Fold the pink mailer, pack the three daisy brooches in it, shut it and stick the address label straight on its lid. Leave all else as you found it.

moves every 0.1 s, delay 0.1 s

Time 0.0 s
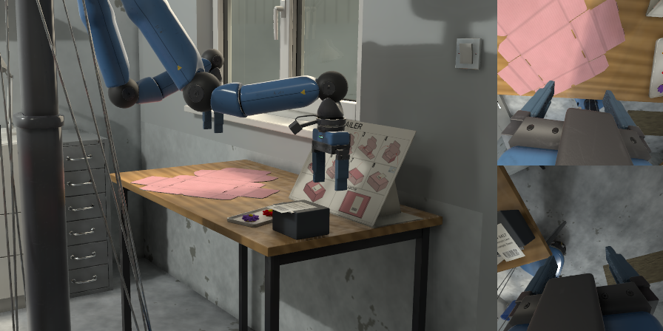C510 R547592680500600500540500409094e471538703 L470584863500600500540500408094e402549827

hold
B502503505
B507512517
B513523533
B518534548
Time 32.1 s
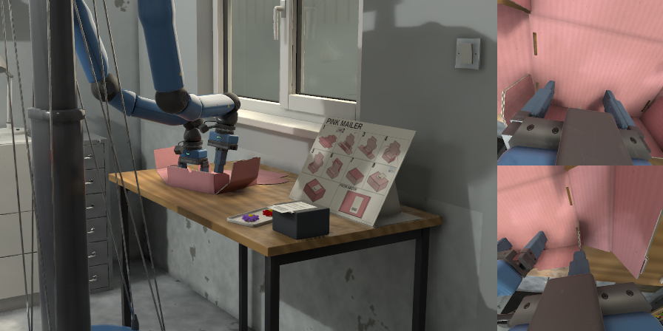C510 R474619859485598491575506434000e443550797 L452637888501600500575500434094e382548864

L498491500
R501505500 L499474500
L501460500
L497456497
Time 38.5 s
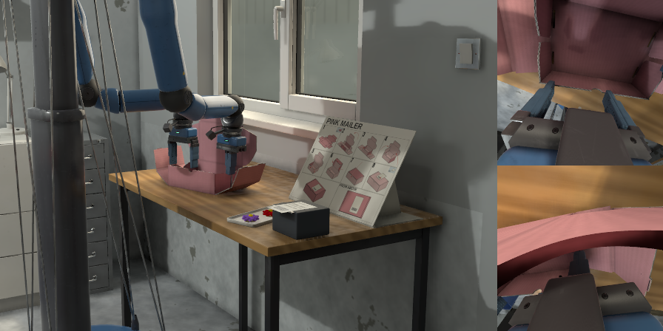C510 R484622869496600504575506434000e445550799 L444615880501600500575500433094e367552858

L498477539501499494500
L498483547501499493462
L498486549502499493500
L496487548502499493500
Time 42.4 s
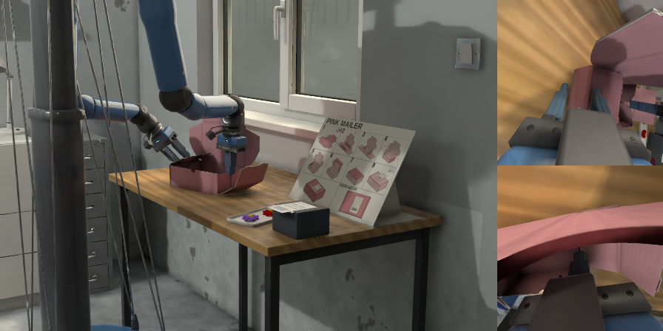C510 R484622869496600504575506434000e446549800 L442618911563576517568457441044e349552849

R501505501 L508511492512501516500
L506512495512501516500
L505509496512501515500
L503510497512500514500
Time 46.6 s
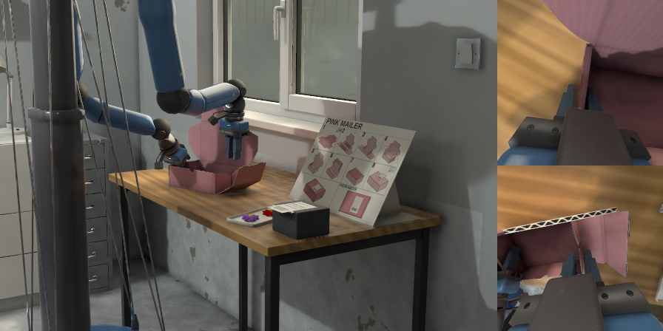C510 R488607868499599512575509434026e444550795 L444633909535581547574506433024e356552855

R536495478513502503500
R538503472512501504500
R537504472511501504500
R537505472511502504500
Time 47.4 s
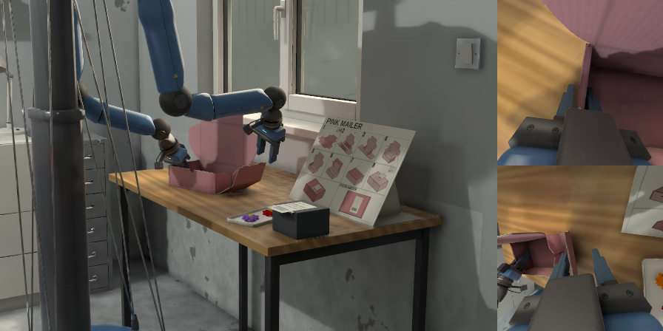C510 R515606847490586550568543441045e448551787 L444633909535581547574506433024e356552855

R501535502512503507500
R499531504510503506500
R500523503507502504500
R500512502503501502500
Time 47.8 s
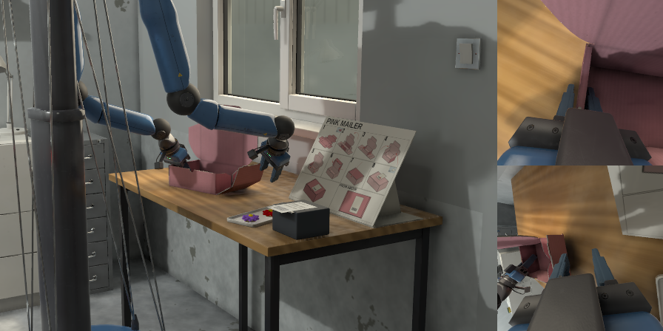C510 R516620846484572567560561449045e455550786 L444633909535581547574506433024e356552855

R501504502501501501500
hold
hold
hold
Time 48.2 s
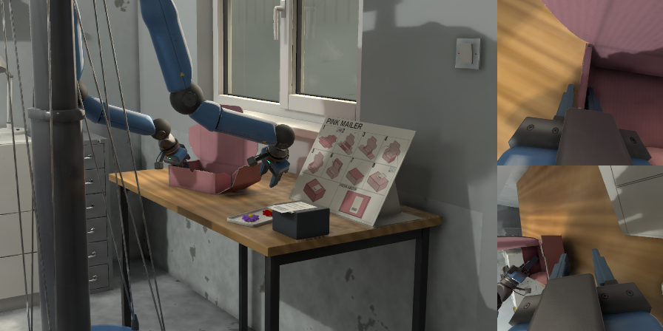C510 R516622846484570569559563449045e455549786 L444633909535581547574506433024e356552855

hold
R502503502
R503503503
R503502504
R502502503
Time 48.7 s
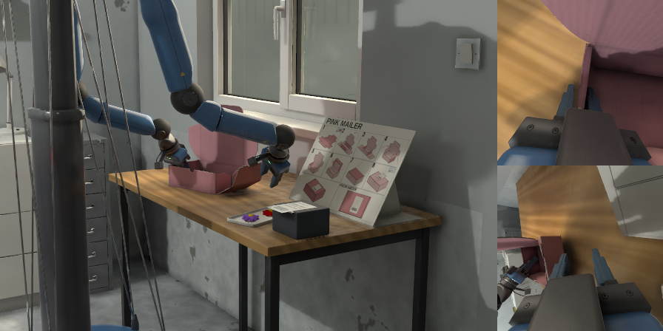C510 R516622846484570569559563449045e456549787 L444633909535581547574506433024e356552855

hold
hold
R493502509
R483503517501501499500
R479504521501502499500
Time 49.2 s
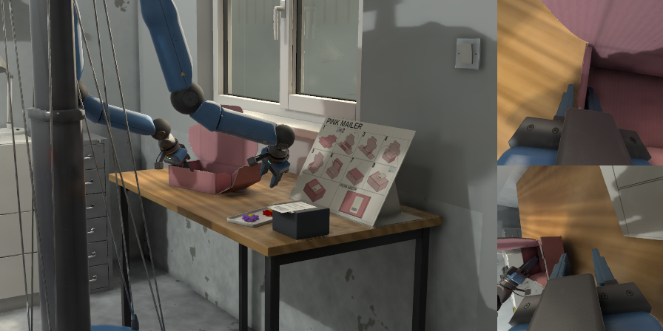C510 R515623848484570569559563449045e455550787 L444633909535581547574506433024e356552855

R478504522501503499500
R478504523502503498500
R478503522503503498500
R479500522502503497500
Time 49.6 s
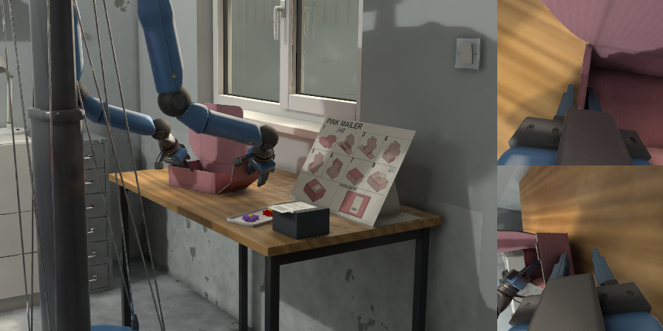C510 R503624858489569572558563449045e443552785 L444633909535581547574506433024e356552855

R478498521501503496500
R478496521499502494500
R478497521495501493500
R480500519491500491500
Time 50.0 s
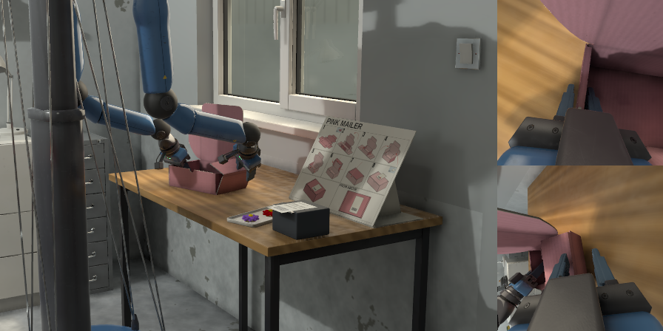C510 R494619866498568573561559447046e434552780 L444633909536581547574506433024e357552855

R484503516489500488500
R488505512487500487500
R490507510486499487500
R494508508486499486500
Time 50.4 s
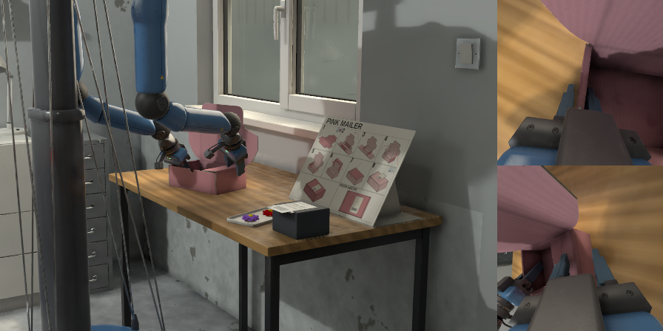C510 R488619871509576564568542440045e431552778 L444633909536581547574506433024e356552855

R497508507487500486497
R498509506488500487497
R499509505488500488500
R499509504490500490497
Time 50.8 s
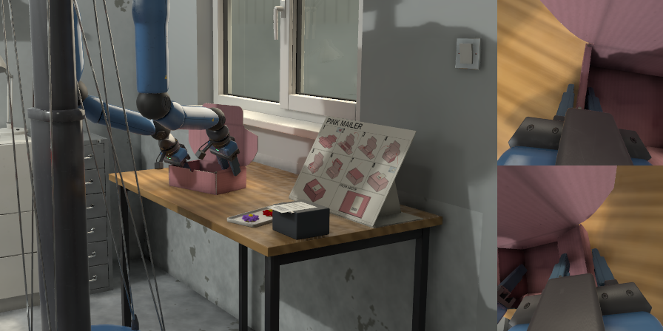C510 R485621874528584547575512434045e433552779 L444633909535581547574506433024e356552855

R500509503493500493495
R501512502
R502515501499500500490
R503516500
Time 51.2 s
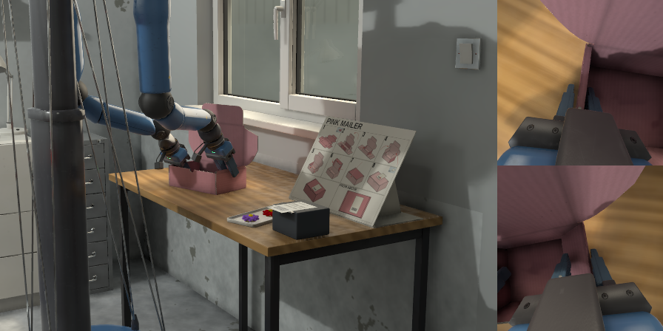C510 R484624874535584541575500434040e434552781 L444633909535581547574506433024e356552855

R503517501500500500490
R508517500502500495500
R510516501504500491490
R509513501502501493490
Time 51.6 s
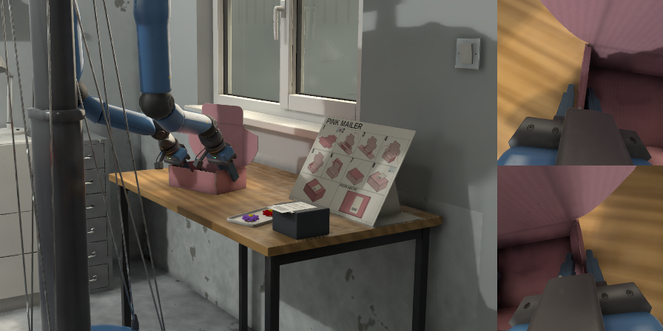C510 R487628873540581543575497434020e434552780 L444633909536581547574506433024e357552855

R505510502500501497491
R504508502499501499492
R504509502499501499493
R504511502498501498493
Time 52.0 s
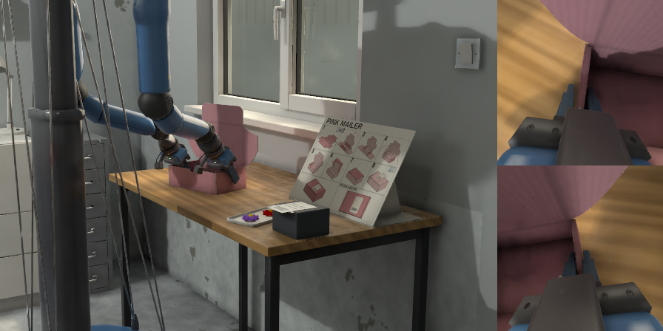C510 R487629873543578545575496434013e433552780 L444633909536581547574506433024e357552855

R504514502497501498493
R504517502
R504519502497501498509
hold
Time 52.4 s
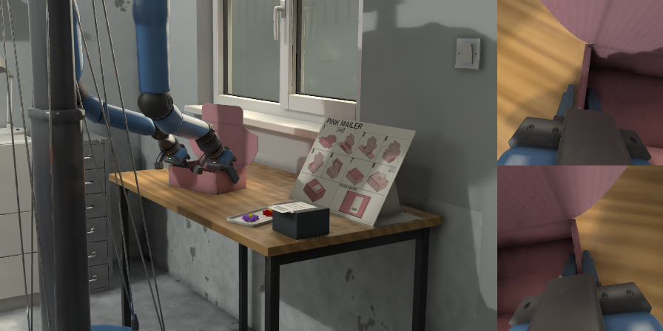C510 R487629873543578545575496435013e434552780 L444633909536581547574506433024e357552856

R504520502
R504522502
R504524501
R503503504499500501500 L503503504499500501500
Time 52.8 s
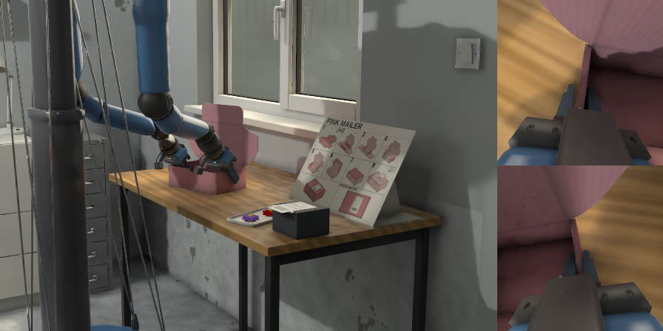C510 R487629873543578545576496435013e434552780 L444633909536581547574506433024e357552856

hold
L503503506503499498500
hold
hold
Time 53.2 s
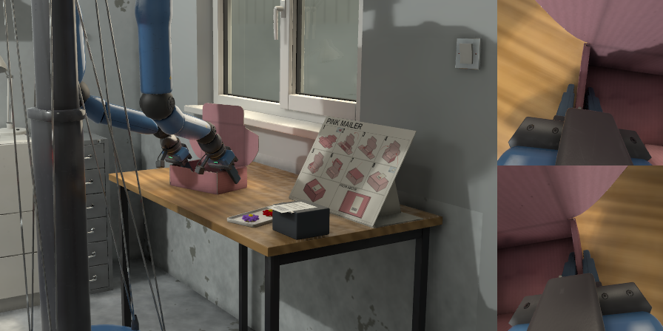C510 R488629874542579545576496435014e434552780 L445633910535583544574505432024e357552856

hold
hold
hold
hold
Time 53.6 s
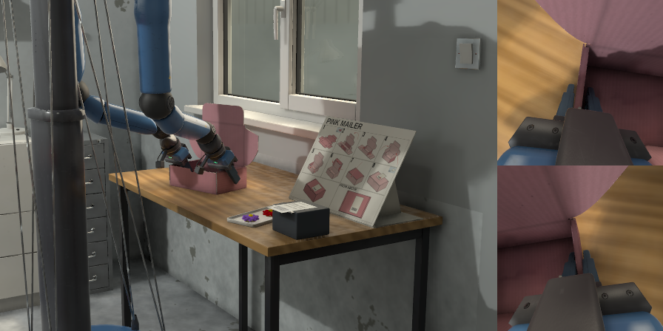C510 R488629874543579545576496435014e434552780 L445633910535582545574506433024e357552856

hold
R502504500499501499500
R503505500498502499490
hold
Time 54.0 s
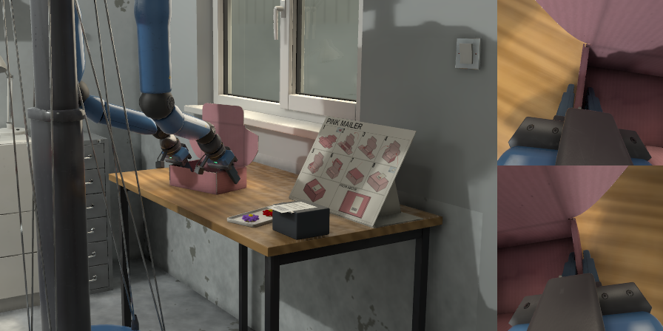C510 R488629874543578545576496435014e434552780 L445633910536582546574506433024e357552856

R503505500499501499500
hold
hold
hold
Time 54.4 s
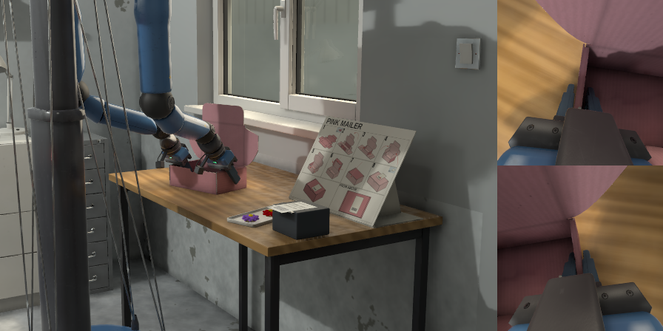C510 R488630874543579544575496434013e434552780 L445633910536582546574506433024e357552856

R503505500
R503508500
R504511500497501497500
R504513499
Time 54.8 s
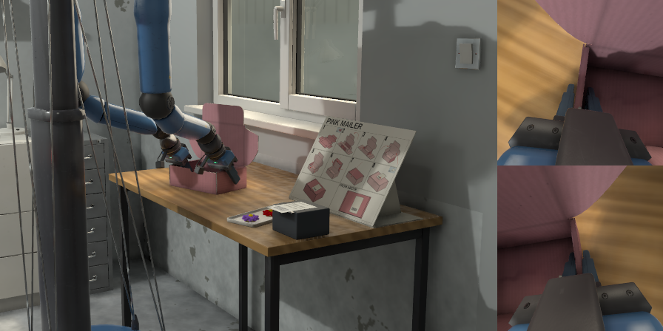C510 R488630874543579545575496434013e434552780 L445633910536581546574506433024e357552856

R504515499497502497500
R504516499
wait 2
R504516499497502497510
hold
R504517499
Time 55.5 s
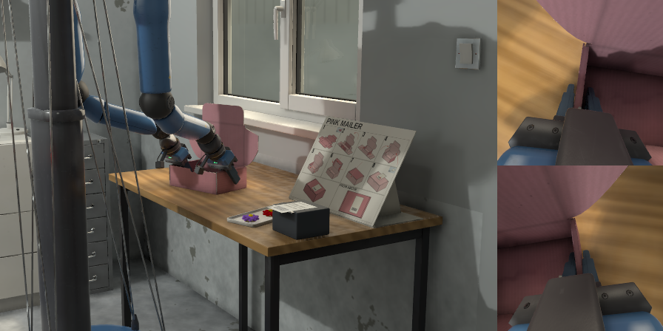C510 R488630874543579544576495435013e434552781 L445632910536581546574506433024e357552856

R504519499
R505514502
R505513502500501498492
R505513502
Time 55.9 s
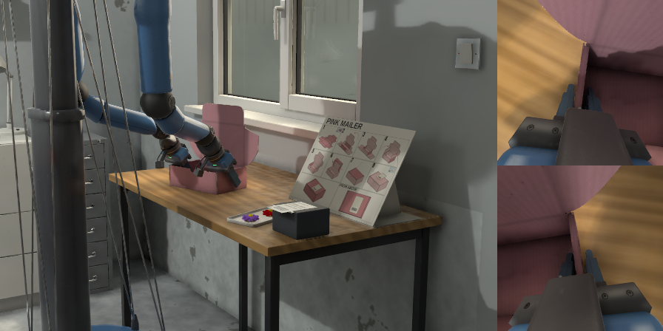C510 R488632873543580542575493434023e435552782 L445632910536581546574506433024e357552856

hold
hold
hold
hold
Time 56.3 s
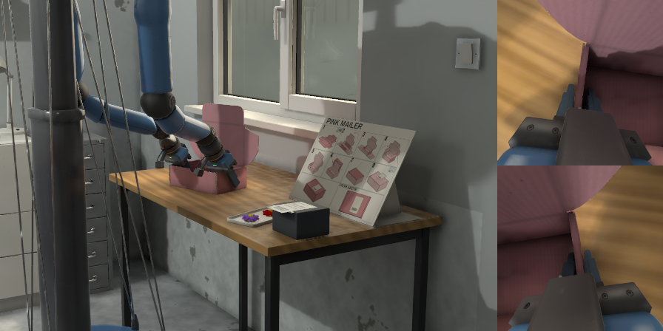C510 R487633873542581542576495435018e435552783 L445632910536581546574506433024e357552856

hold
R507507501498502496509
R508503500494502498500
R508501501492503499500
R506500501493502499492
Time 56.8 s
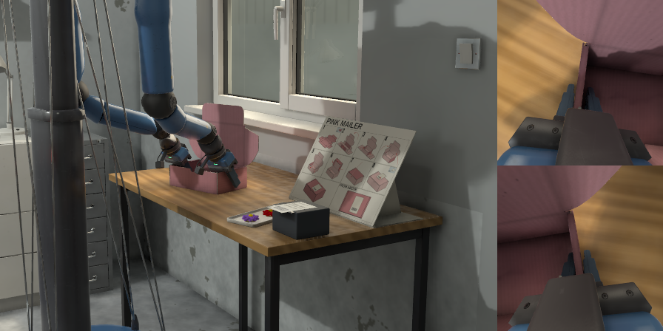C510 R488633873541583536575492434021e435552784 L445633910535582546574506433024e357552856

R503500500495501499473
hold
hold
hold
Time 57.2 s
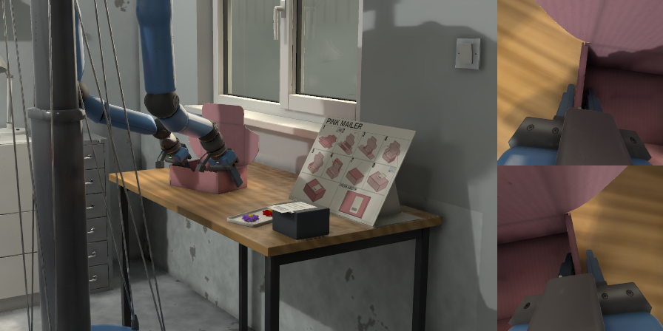C510 R489632873542585531574488434018e436552787 L445633910535581546574506433024e357552856

hold
R502503499499501498500
R502503500500502500500
R501502500502502502500
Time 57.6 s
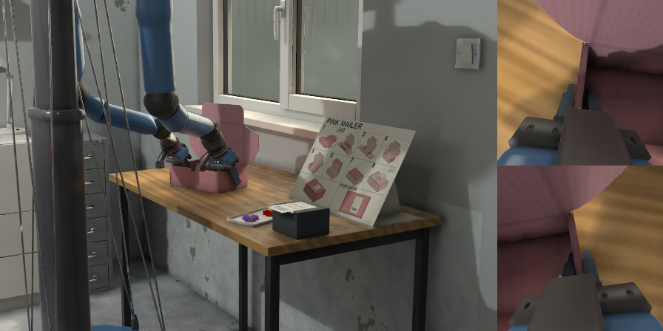C510 R488632874539586534576492435014e436552786 L445633910535582546574506433024e357552856

R501502501503502502500
R501502501502502502500
R502500501500502499500
R503500500497502496500
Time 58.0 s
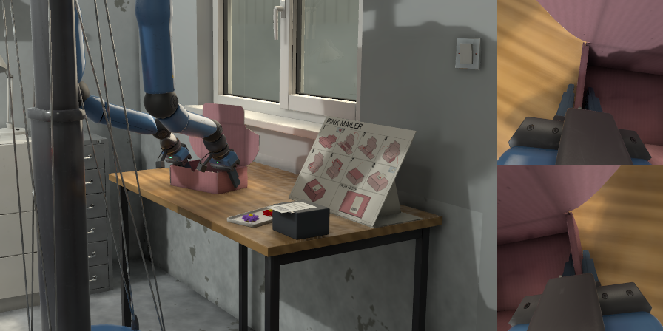C510 R488633874534586538576499435012e436552785 L445633910535582546574506433024e357552856

R503500500497502496500
hold
R503501500498502497500
hold
R503502500
R503504500
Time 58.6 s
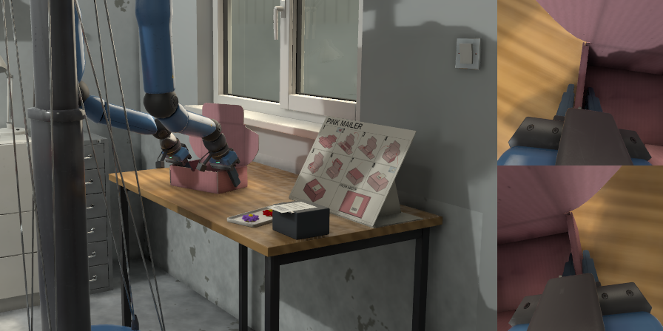C510 R488632874535586537576497435013e436552785 L445633910535582546574506433024e357552856

R503506500498502497509
hold
hold
R503506499499502495500
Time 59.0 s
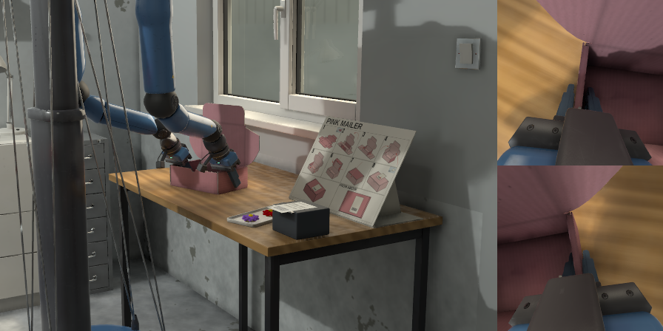C510 R488633874535586538576498435013e436552785 L445633910535582546574506433024e357552856

R503508499500502493500
R502510500501501495500
R501512499501501496500
R501514499
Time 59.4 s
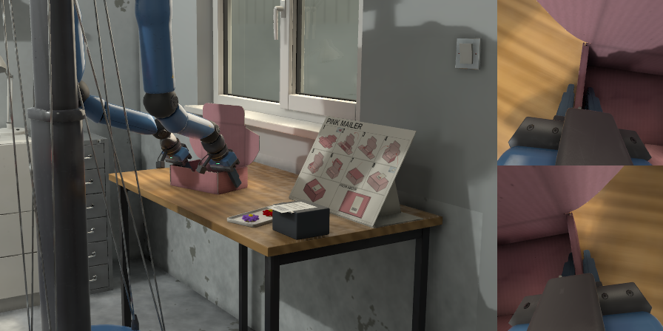C510 R489633874539584537575495434015e436552786 L445633910535581546574506433024e357552856

R501515498
hold
R501514498
hold
hold
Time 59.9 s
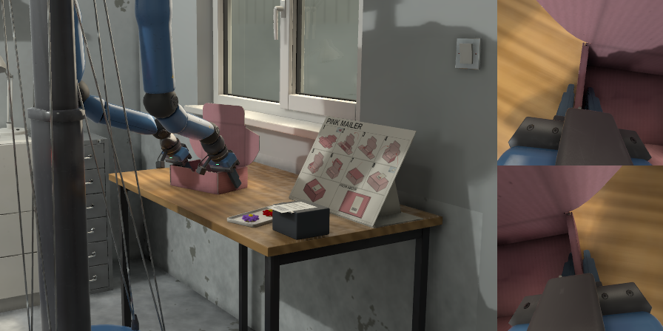C510 R489634874539584538575495434015e436552786 L445633910536581546574506433024e357552856

R501514498500501496510
R501514498500501496509
hold
hold
hold
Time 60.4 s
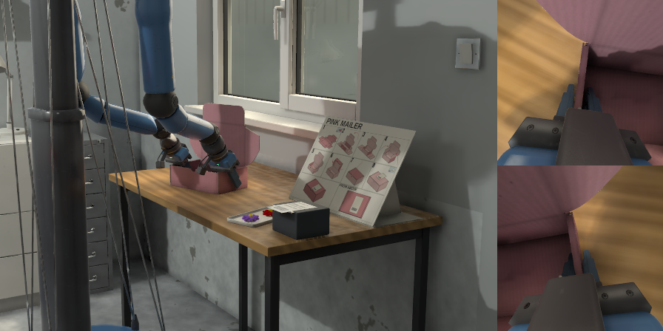C510 R489634874539584538576494435024e436552786 L445633910536581546574506433024e357552856

R501513498500502497500
hold
hold
R502503500505501496511 L501498504501499496511
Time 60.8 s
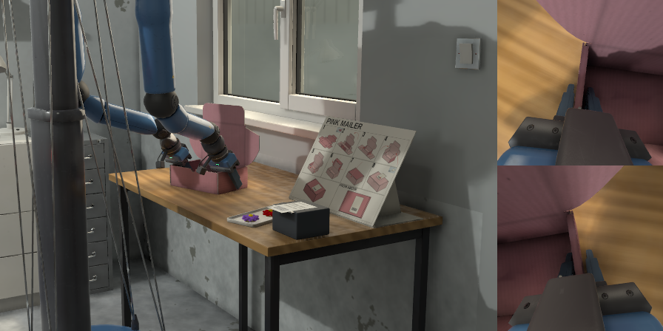C510 R489634874538585537576494435024e436552786 L445633910536581546574506433024e357552856

R503493501509501497500 L502492505500498494500
R501482498507501498500 L500482502498498496500
R497472495503500500500 L495473496496499500500
R492464489498500504500 L489466489494500504500
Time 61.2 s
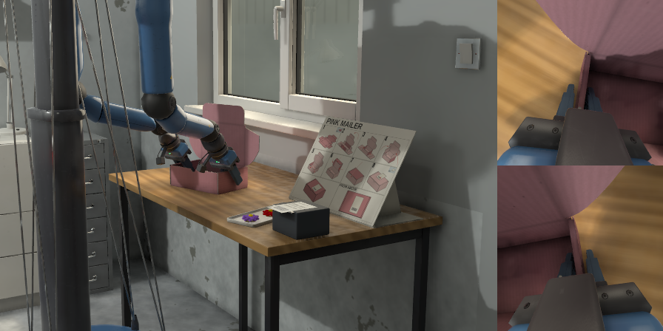C510 R488627874538582543576499435035e433552780 L445625910538582544576500435035e353552854

R489461483494501507489 L484464486493500506489
R486466474493501506500 L475470487493501506500
R485474465494502505500 L466479489495502505500
R485483459496503504500 L461487490497502504500
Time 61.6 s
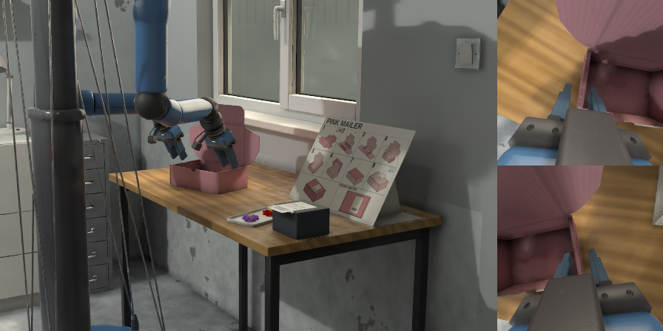C510 R483612862531589534574499433024e429552771 L434612904531588535574500433024e344551849

R486489458497503503500 L462491491498502503500
R488493464 L468493493498502502500
R492495473499501501500 L476495495
R496498486 L488498497
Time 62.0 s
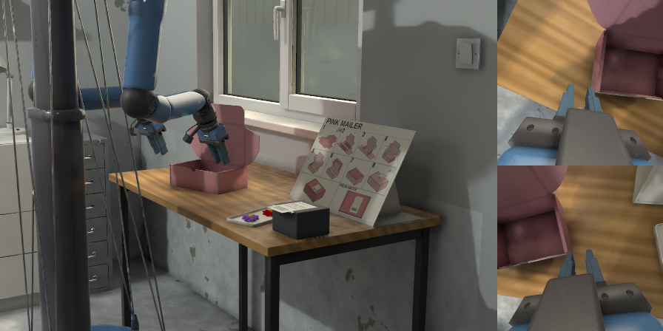C510 R478608848530590531573500431024e423549761 L421609901530590532573500431024e335549844

R499500496 L497501500
hold
hold
L500500500500501500500
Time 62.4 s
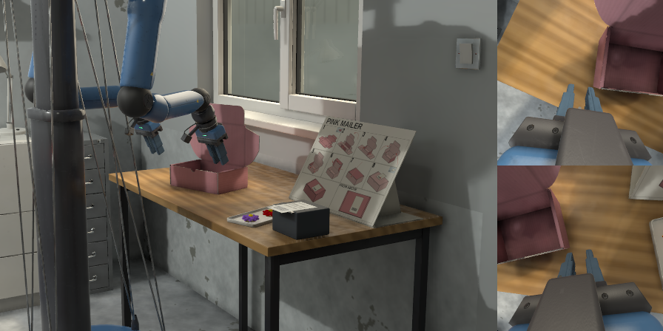C510 R478608846530591531572500431024e421548758 L419609901530590532573500431024e333548842

hold
R499499499 L499500499500500500500
R499499498 L500500500
R499499497
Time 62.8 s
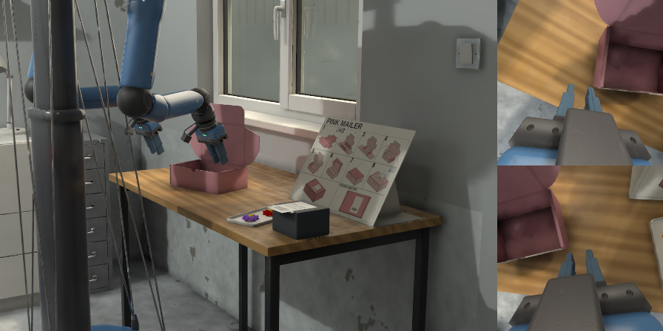C510 R477608845530590531572500431024e421548758 L419609901530590532572500431024e333548842

hold
hold
hold
B498503502
B494510508
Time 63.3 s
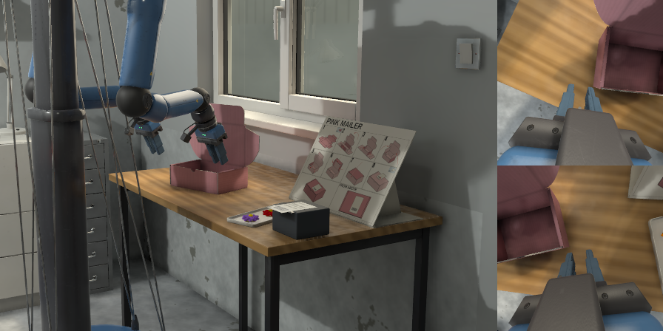C510 R477608845530591531572500431024e421548757 L419609901530590532572500431024e333548842

B488518515
B483526522
B479531526
B478533528
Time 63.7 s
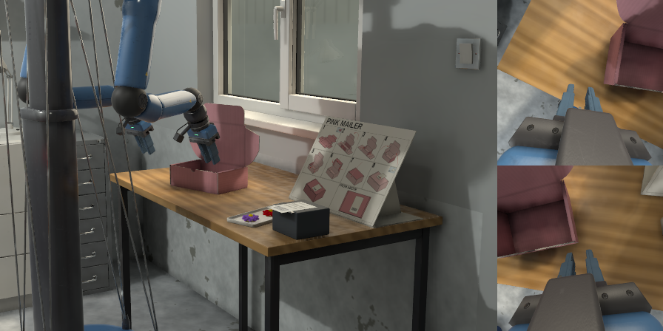C510 R465608852527591532576500435024e411548762 L404609905528590533576501435024e318548841

B479531526
B482526522
B487518516
B494509509
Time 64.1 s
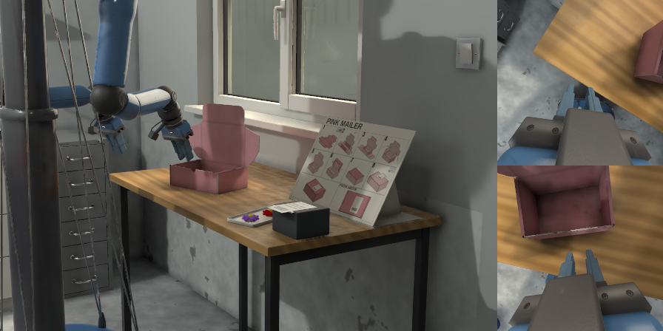C510 R446607859526590534580499440024e401548766 L382609908526590535580500440024e304548839

hold
hold
R502501500
hold
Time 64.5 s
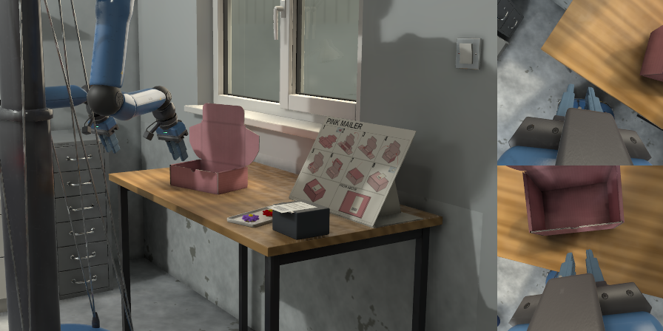C510 R443608861525591534581500441024e399548766 L379609909525590535581500441024e301548838

hold
hold
hold
hold
